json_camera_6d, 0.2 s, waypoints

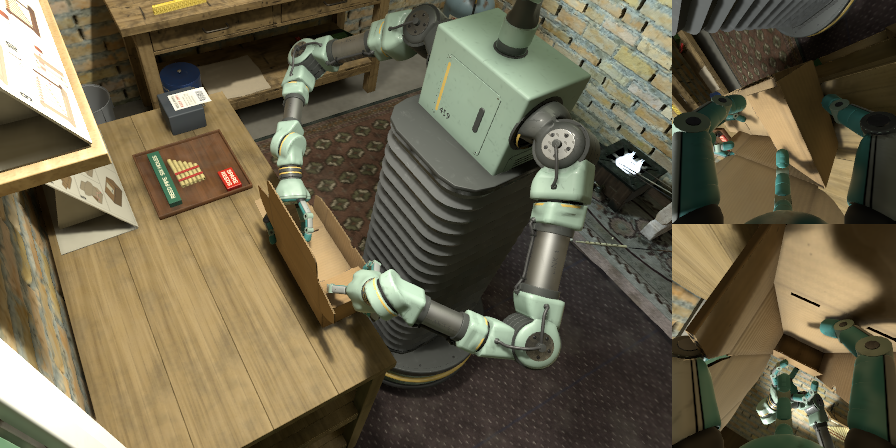R -106 35 1231, 7 100 -7, 98 -6 18, 91, tips 0 -53 146, 46 27 147, -46 27 147. L 45 152 1128, -23 9 97, 46 89 3, 93, tips 0 56 147, 47 -28 147, -44 -28 146. Base. Camera 1860, 7 -61 -79
{"right": {"position": [-0.106, 0.035, 1.231], "rotation": [-0.170, 0.078, 0.982, 0.983, -0.059, 0.175], "gripper": 0.091, "thumb": [0.000, -0.053, 0.146], "index": [0.046, 0.027, 0.147], "middle": [-0.046, 0.027, 0.147]}, "left": {"position": [0.045, 0.152, 1.128], "rotation": [0.861, -0.448, 0.242, 0.456, 0.890, 0.028], "gripper": 0.093, "thumb": [0.000, 0.056, 0.147], "index": [0.047, -0.028, 0.147], "middle": [-0.044, -0.028, 0.146]}, "base": [0.000, 0.000, 0.000]}

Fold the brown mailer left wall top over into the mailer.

{"right": {"position": [-0.105, 0.040, 1.241], "rotation": [-0.173, 0.080, 0.982, 0.983, -0.053, 0.178], "gripper": 0.109, "thumb": [0.000, -0.051, 0.146], "index": [0.076, 0.032, 0.143], "middle": [-0.046, 0.027, 0.147]}, "left": {"position": [0.035, 0.157, 1.124], "rotation": [0.872, -0.434, 0.228, 0.446, 0.895, -0.001], "gripper": 0.093, "thumb": [0.000, 0.056, 0.147], "index": [0.048, -0.028, 0.146], "middle": [-0.047, -0.024, 0.146]}, "base": [0.000, 0.000, 0.000]}
